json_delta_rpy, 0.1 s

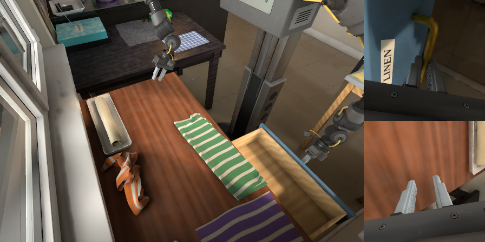R 445 -261 911, 53 0 -85, 85 -4 53, 30. L 35 470 702, 55 -4 -84, -83 5 -55, 12. Camera 783 602 1606, -32 -57 -76, -86 51 -1

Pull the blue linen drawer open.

{"left": {"position": {"x": -2.5, "y": 0.1, "z": 0.0}, "grip": 0.05}}
